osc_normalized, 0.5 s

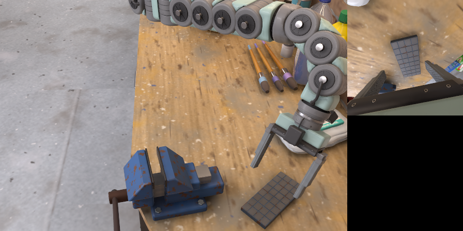R 818 24 59, 11 -46 -88, 97 23 0, 110. Base. Camera 1159 -448 711, -66 37 -66, 49 87 0

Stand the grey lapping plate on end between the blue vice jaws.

[0.010, -0.063, -0.129, 0.000, 0.000, 0.000, -1.00, 0.000, 0.000, 0.000]
